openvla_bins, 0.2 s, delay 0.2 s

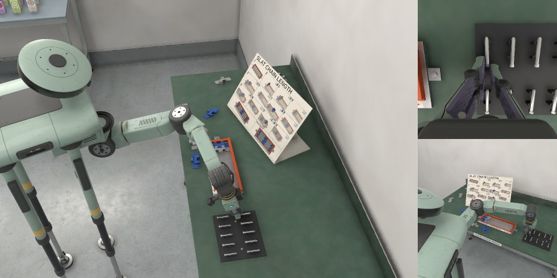R 107 287 1705, 28 63 73, 15 72 -68, 8. Base. Camera 2349, -1 -68 -73

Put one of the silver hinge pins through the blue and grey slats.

128 116 116 128 128 128 0 128 128 128
